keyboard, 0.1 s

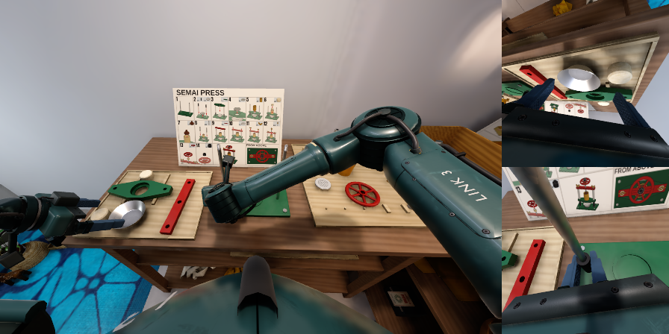R -82 408 355, -14 64 75, 98 0 19, 18. L -391 392 252, 30 80 53, -86 -1 51, 110. Base. Head 2 42. Camera 465, 0 67 74, 100 0 0

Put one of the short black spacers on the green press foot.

R> f3 x18
